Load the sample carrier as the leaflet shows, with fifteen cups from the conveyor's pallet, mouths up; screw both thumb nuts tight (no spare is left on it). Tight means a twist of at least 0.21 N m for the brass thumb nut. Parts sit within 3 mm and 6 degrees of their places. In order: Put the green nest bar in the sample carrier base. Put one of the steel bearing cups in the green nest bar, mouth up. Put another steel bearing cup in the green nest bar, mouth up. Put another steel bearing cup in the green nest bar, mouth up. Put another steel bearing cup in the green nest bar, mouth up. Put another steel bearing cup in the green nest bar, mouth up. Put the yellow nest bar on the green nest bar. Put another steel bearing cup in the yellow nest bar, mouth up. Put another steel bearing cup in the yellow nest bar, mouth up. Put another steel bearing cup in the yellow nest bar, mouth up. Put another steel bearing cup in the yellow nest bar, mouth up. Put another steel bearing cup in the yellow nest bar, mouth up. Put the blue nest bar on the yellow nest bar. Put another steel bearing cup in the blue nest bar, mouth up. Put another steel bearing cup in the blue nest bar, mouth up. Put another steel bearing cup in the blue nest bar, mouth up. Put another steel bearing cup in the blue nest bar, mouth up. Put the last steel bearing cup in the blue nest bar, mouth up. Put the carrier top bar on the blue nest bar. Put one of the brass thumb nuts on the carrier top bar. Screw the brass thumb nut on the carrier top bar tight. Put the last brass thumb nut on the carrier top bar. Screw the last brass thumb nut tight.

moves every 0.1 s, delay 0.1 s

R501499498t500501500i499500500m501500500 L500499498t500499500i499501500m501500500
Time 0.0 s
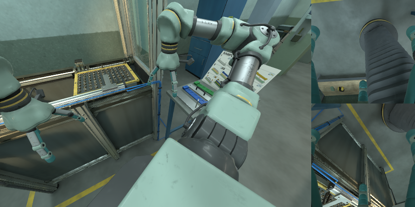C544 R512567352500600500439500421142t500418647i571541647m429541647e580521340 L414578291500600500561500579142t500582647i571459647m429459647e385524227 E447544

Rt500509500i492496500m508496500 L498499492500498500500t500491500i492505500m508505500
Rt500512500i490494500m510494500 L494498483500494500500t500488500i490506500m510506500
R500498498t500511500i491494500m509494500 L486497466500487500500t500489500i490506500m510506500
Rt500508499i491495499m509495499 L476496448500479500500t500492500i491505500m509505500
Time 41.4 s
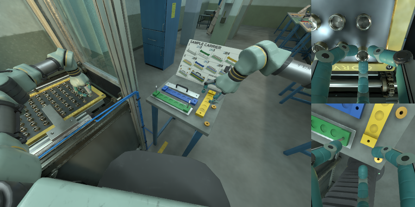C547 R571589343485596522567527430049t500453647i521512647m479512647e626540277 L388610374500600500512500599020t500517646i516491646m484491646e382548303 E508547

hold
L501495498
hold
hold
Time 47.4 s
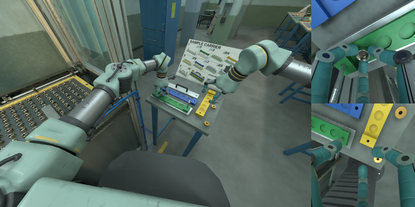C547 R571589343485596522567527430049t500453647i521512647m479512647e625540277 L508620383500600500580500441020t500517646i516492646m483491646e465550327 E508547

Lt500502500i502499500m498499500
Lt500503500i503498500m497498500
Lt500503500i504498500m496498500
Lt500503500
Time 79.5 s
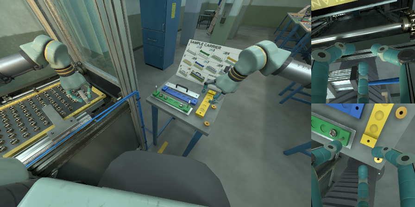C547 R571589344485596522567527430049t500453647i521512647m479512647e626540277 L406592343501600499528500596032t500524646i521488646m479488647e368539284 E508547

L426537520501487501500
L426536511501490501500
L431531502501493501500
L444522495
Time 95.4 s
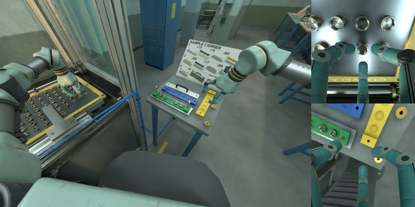C547 R571589343485596522567527430049t500453647i521512647m479512647e626540277 L371610374500600500512500599032t500524647i521488647m479488647e383547304 E508547

L502515496
L502512497
L502507498
hold
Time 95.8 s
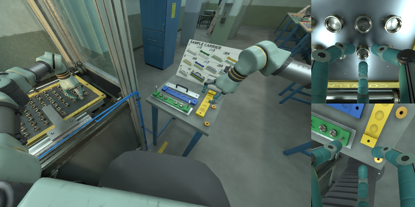C547 R571589343485596522567527430049t500453647i521512647m479512647e626540277 L372615373500600500511500599032t500524647i521488647m479488647e382549302 E508547

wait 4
L500498498
hold
hold
hold
Lt500495500i496503500m504503500
hold
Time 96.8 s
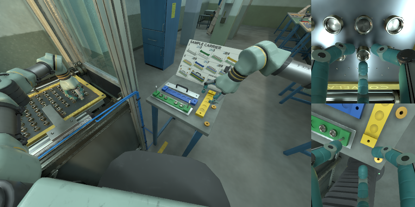C547 R571589343485596522567527430049t500453647i521512647m479512647e626540277 L372616373500600500511500599032t500524647i520488647m479488647e381550302 E508547

Lt500495500i496503500m505503500
Lt500496500i496502500m505502500
Lt500496498i496502498m504502498
Lt500494497i493504496m507504496
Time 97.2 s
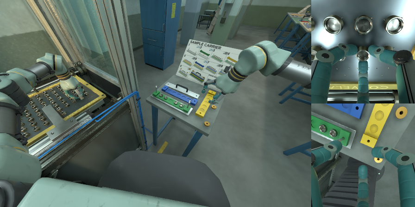C547 R571589343485596522567527430049t500453647i521512647m479512647e626540277 L372616373500600500511499599022t500518647i517490647m483490647e381550302 E508547

L501498498i493504496
hold
L501495498t500496498
L501491498
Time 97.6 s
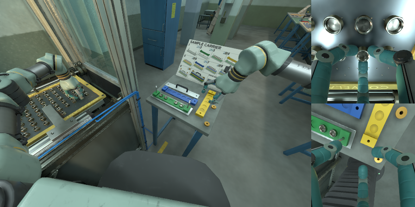C547 R571589343485596522567527430049t500453647i521512647m479512647e626540277 L372616373500600500511500599020t500518646i516491646m484491646e381550302 E508547

L501486498
L501482498
L501480498
L501481499
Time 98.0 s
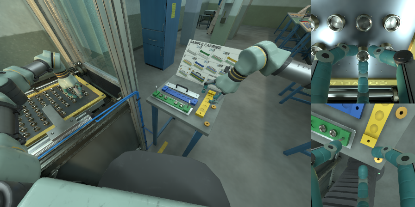C547 R571589343485596522567527430049t500453647i521512647m479512647e626540277 L372612373500600501511499599020t500518646i516491646m484491646e381548302 E508547

L501485498
hold
L502494498
hold
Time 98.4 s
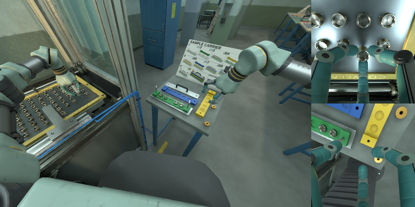C547 R571589343485596522567527430049t500453647i521512647m479512647e626540277 L372608373500600501511499599020t500518646i516491646m484491646e381546302 E508547

hold
hold
L509494492500501501500
L519489485500503501500
L534481474500504500500
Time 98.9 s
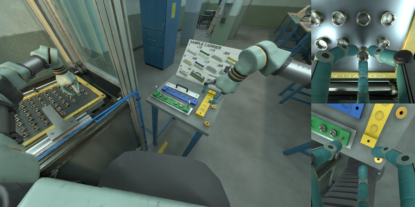C547 R571589343485596522567527430049t500453647i521512647m479512647e626540277 L373607372500600500512500599020t500518646i516491646m484491646e381545301 E508547

L545475465500506500500
L556470457500507500500
L563467452500508500500
L567466449499509500500
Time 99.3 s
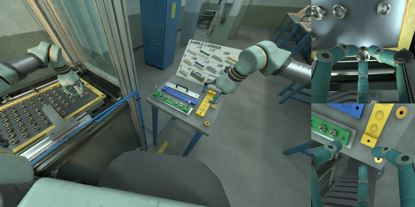C547 R571589343485596522567527430049t500453647i521512647m479512647e626540277 L387600362499600501519499598020t500518646i516491646m484491646e373542293 E508547

L570466448499510499500
L572470448499512499500
L575476449499515499500m505504497
L577484449499520500500
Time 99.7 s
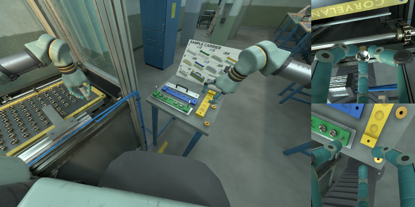C547 R571589344485596522567527430049t500453647i521512647m479512647e626540277 L410590346500600501530499595020t500518646i516491646m484491646e370539287 E508547

L579491451499523500500e518490523
L580495452499526500500
L580497453499527500500
L582498455499528499500
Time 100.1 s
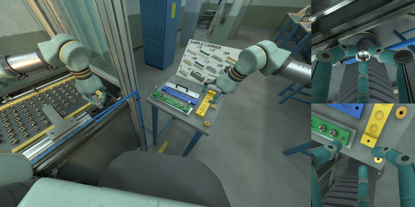C547 R571589344485596522567527430049t500453647i521512647m479512647e626540277 L435587330499600501553500585020t500518646i516491646m484491646e374536293 E508547

L583499459498528499500
L586501473498529499500
L588503491499530499500
L588504511499529499500
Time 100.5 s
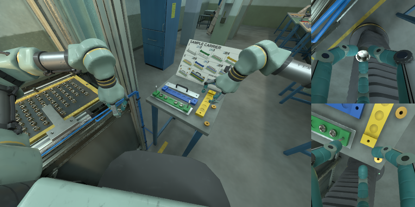C547 R571589344485596522567527430049t500453647i521512647m479512647e626540277 L461587319499600500577501564020t500518646i516491646m484491646e389533308 E508547

L585505527499528499500
L581507538500528499500
L578507545500527499500
L573509552500526499500
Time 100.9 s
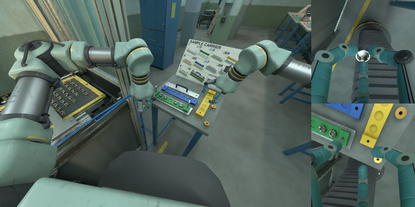C547 R571589343485596522567527430049t500453647i521512647m479512647e625540277 L488589328499600499593501537020t500518646i516491646m484491646e415531322 E508547

L567509558501525499500
L559510563501523499500
L550510566501521499500
L542515565501518499500m505503498
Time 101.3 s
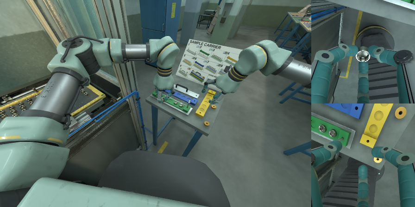C547 R571589343485596522567527430049t500453647i521512647m479512647e625540277 L510593346499600499599501510020t500518646i516491646m484491646e440531327 E508547

L535523559501516499500
L529532552502514499500
L520538539502510499500
L512541524502506500500
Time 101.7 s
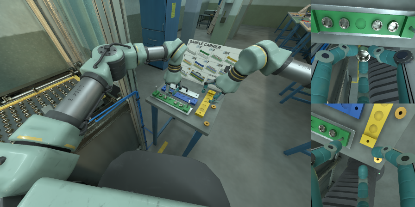C547 R571589343485596522567527430049t500453647i521512647m479512647e625540277 L522601365499600499600501492020t500518646i516491646m484491646e461535326 E508547

L504535512501503500500
L500524505
L498513501
hold
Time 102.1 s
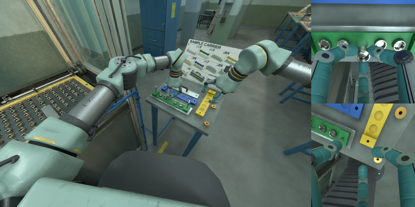C547 R571589343485596522567527430049t500453647i521512647m479512647e625540277 L524611370499600499599501489020t500518646i516491646m484491646e470544325 E508547

L498501498
hold
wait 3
L496499498
hold
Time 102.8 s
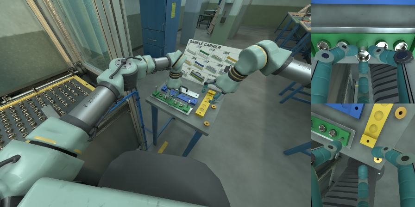C547 R571589343485596522567527430049t500453647i521512647m479512647e625540277 L524613370499600499599501489020t500518646i516491646m484491646e470545325 E508547

L496499499
hold
hold
hold
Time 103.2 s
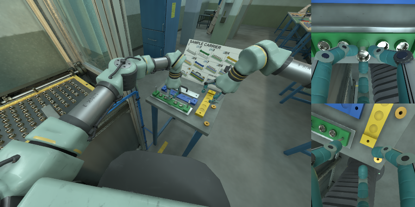C547 R571589343485596522567527430049t500453647i521512647m479512647e625540277 L524613370499600500599501489020t500518646i516491646m484491646e470545325 E508547

hold
L498502498
L499507498
L499513498
L499516498
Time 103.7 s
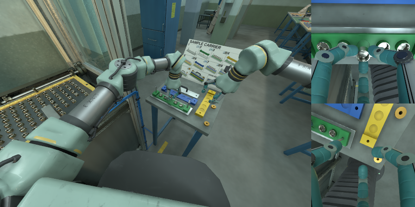C547 R571589343485596522567527430049t500453647i521512647m479512647e625540277 L524614370499600500599501489020t500518646i516491646m484491646e470546325 E508547

L498515498
L498512498
hold
hold
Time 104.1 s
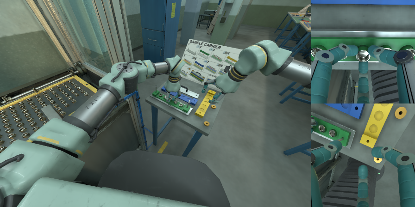C547 R571589343485596522567527430049t500453647i521512647m479512647e625540277 L524619370499600499599501489020t500518646i516491646m484491646e470549325 E508547

L499500498
hold
hold
hold
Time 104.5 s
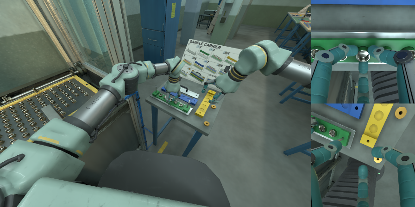C547 R571589343485596522567527430049t500453647i521512647m479512647e625540277 L524620371499600500599501489020t500518646i516491646m484491646e471550325 E508547

hold
Lt500497499i496503498m504502499
Lt500499500i499501500m501501500
Lt500501500i501500500m499500500
Lt500502500i502499500m498499500
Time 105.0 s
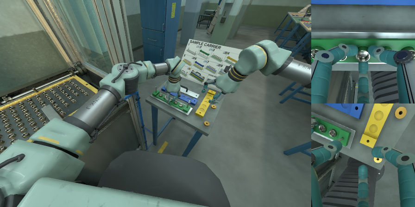C547 R571589343485596522567527430049t500453647i521512647m479512647e625540277 L524620371499600500599501489021t500518646i516491646m483491646e471550325 E508547

Lt500504500i503498500m497498500
L498499498
Lm498499500
Lt500502500i502499500m498499500
L498497498
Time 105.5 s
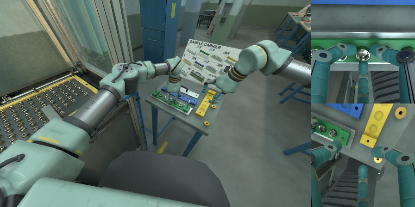C547 R571589343485596522567527430049t500453647i521512647m479512647e625540277 L524620370499600499599501489027t500521646i519489646m481489646e471550325 E508547

L498489498
L498477498500498500500m501500500
L496456495501495500500m501500500
L493440490501492499500t500501500m500499500
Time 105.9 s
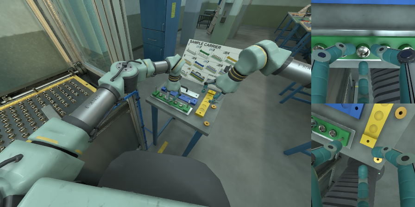C547 R571589343485596522567527430049t500453647i521512647m479512647e625540277 L524616370499600499599501490030t500523646i520489646m480489646e470548325 E508547

L485438476500489499500
L477447463500486500500t500501501e457467505
R498500499500501500500 L469460451500483500500i501499501
R498502499500505500500 L463471442500481500500
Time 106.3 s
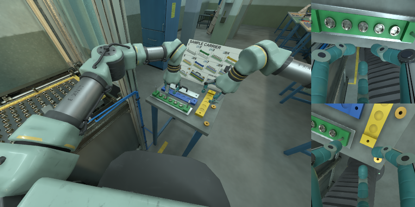C547 R571589343485596522567527430049t500453647i521512647m479512647e625540277 L519598363500600500600500502031t500524646i520489646m480488646e460536327 E508547

R497505499499509500500 L456480435499479500500
R496508498498517500500 L449485431499478500500
R495512497497523500500 L441488432499477500500
R494516497497528500500 L433490437499476500500
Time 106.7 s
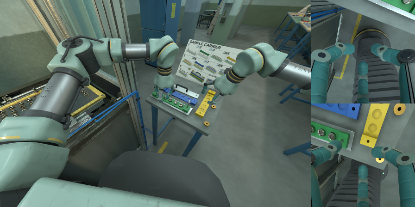C547 R570591343487597523558526423049t500453647i521512647m479512647e625541277 L506591343500600501597500525032t500524647i521488647m480488646e440531327 E508547

R494518497497531501500 L426491443499476500500
R493519497497532501500 L422492448499476500500
R494518498497533501500 L418493454499475500500
R494518498497533500500 L415493464499475500500
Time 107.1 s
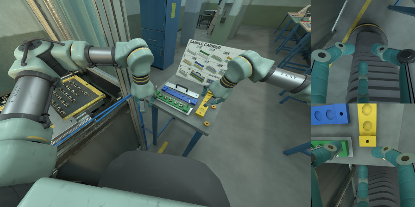C547 R569598343494597522528523407049t500453647i521512647m479512647e624544280 L483589325500600501587499549032t500524647i521488647m480488646e416531322 E508547

R494518497497533500500 L413495478499474501500
R494519497497533500500 L413497498499474501500
R494519497496533501500 L414498516499475501500
R494519498496533501500 L416499531499475500500
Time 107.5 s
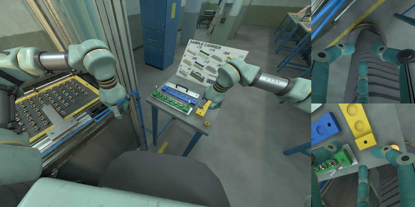C547 R568604342501598520492520402049t500453647i521512647m479512647e621548284 L455587320500600501569499572032t500524647i521488647m480488646e389533308 E508547

R495519498497533501500 L418500538499476500500
R495518498497532501500 L418501541500476500500
R496517498497529501500 L419502542500477501500
R497513498498523500500 L419506542501479501500
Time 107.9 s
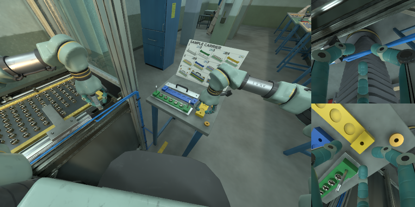C547 R566610342506599514457516411049t500453647i521512647m479512647e617552287 L429587332501600500547500588032t500524647i521488647m480488646e373536292 E508547

R499509498498516500500 L419511541500481501500
R500504498499509500500 L420519540501484501500
L421526539501487501500
L422531538501489501500
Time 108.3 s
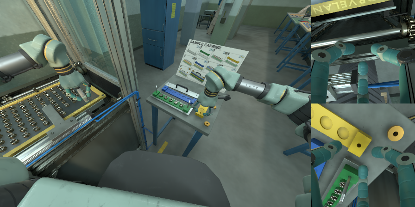C547 R566614341508599511442514420049t500453647i521512647m479512647e615555289 L403592346502600500528500596032t500524647i521488647m480488646e368539285 E508547

L423533537501491501500
L425533536501491502500
L431531533501492502500
L444526527501494502500
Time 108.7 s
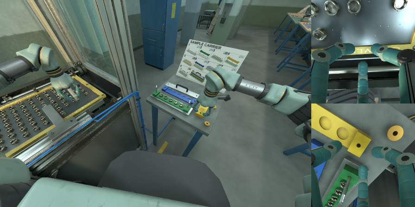C547 R566614341508599511441514420049t500453647i521512647m479512647e615555289 L378603358502600500517500599032t500524647i521488647m480488646e369543286 E508547

L460518519501496501500
L477510511
L490503505501499501500
hold
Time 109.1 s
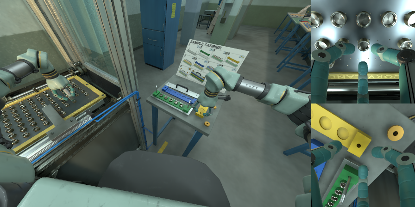C547 R566614341508599511441514420049t500453647i521512647m479512647e615555289 L365609364501600500512500599032t500524647i521488647m480488646e374545293 E508547

hold
R500499499
hold
hold
L502499499
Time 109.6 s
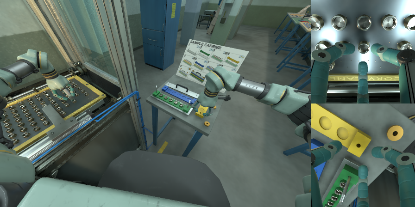C547 R566614341508599511441514420049t500453647i521512647m479512647e615555289 L365609365501600500512500599032t500524647i521488647m480488646e374546294 E508547

L504498499
L505498499
hold
hold
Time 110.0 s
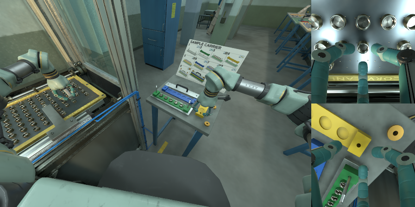C547 R566614341508599511441514420049t500453647i521512647m479512647e615555289 L365609365501600500512500599032t500524647i521488647m480488646e374546294 E508547

hold
R501502499
R502506499
R502512499501500500500
R503518499
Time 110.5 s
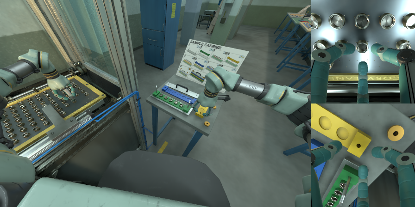C547 R566614341508599511441514420049t500453647i521512647m479512647e615555289 L366609365501600500512500599032t500524647i521488647m480488646e374546294 E508547

R502521499
R502522499
R501519499
R501514499
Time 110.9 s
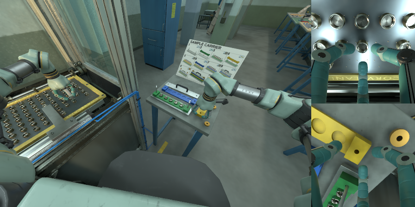C547 R566621341508599511441514420049t500453647i521512647m479512647e615559289 L366609365501600500512500599032t500524647i521488647m480488646e374546294 E508547

hold
R501503499
hold
hold
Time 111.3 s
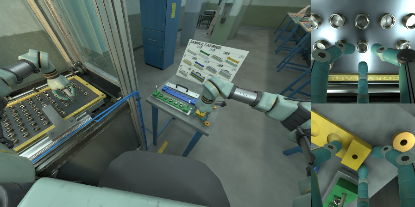C547 R566625341508599511441514420049t500453647i521512647m479512647e615562288 L366609365501600500512500599032t500524647i521488647m480488646e374546294 E508547

hold
Rt500515500i494496501m498501500
Rt500509503i487492494
Rt500519498i487492494m503498500
Rt500508498i492495498m509495499
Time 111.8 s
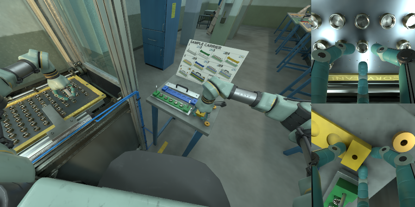C547 R566625341508599512441514420040t500462648i517510646m478513647e615562288 L366609365501600500512500599032t500524647i521488647m480488646e374546294 E508547

Rt500514500i489493495m513492494
Rt500513500i489491492m513493493
Rm513492493
Ri494490493m511491492
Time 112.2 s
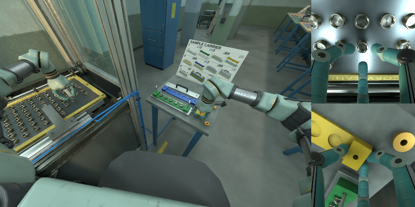C547 R567624342509599512441515420026t500466650i508509643m487509644e615562289 L366609365501600500512500599032t500524647i521488647m480488646e374546294 E508547

Ri498491497m510489492
Rt500513497i500492498m508488492
Rt500514497i501492498m507488493 L501498499
Ri502493499m506488494
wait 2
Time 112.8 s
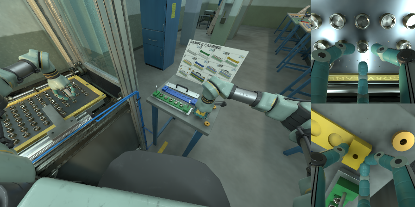C547 R567624342509599512441515421022t500465650i506508641m492508642e615562289 L366609365501600500512500599032t500524647i521488647m480488646e375546295 E508547

R501495499
R501488499
R501477499
R501469499
R500468499
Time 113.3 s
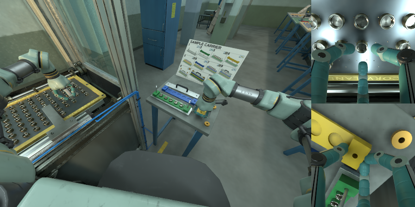C547 R566621341509599512441514420022t500464651i507507641m493507641e615560288 L365609365501600500512500599032t500524647i521488647m480488646e374546294 E508547

R500473499
R500481499
R501489499
hold
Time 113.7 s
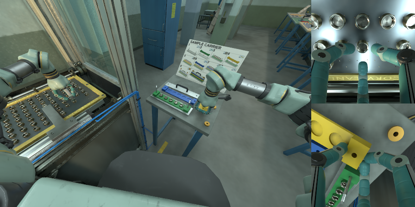C547 R566613342508599511441514420021t500463651i508506641m494507640e616555289 L365609365501600500512500599032t500524647i521488647m480488646e374546294 E508547

hold
hold
hold
R501493498502496499500
R501485498502492500500
